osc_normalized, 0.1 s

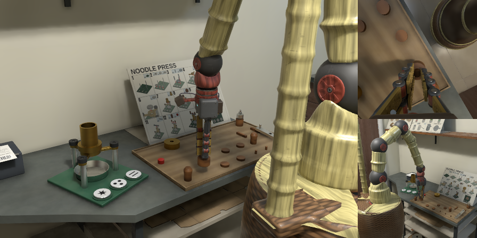R 459 70 883, 0 0 -100, -96 29 0, 13. Base. Camera -429 566 1372, 85 -39 -35, -41 -91 1

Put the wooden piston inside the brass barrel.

[0.009, 0.131, 0.108, 0.002, -0.004, 0.010, 1.00, 0.000, 0.000, 0.000]
